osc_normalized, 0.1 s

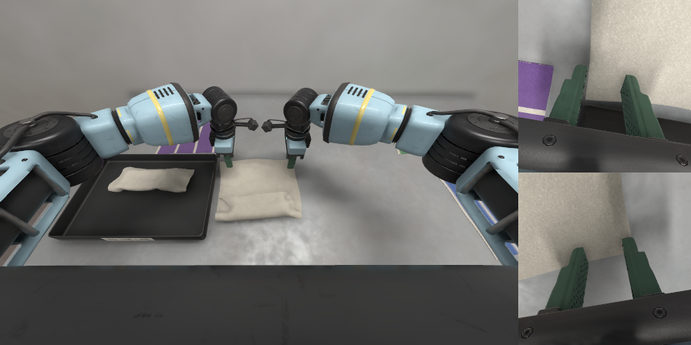R 568 -106 831, -1 0 -100, 100 0 -1, 34. L 572 99 832, -1 0 -100, -100 0 1, 34. Base. Head 0 55. Camera 181 0 1312, 57 0 -82, 0 -100 0

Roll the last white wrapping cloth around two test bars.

[0.006, 0.004, -0.014, 0.000, 0.000, -0.007, 0.38, -0.002, 0.004, -0.013, 0.000, 0.000, 0.000, 0.38, 0.000, 0.000, 0.000, 0.000, 0.000]
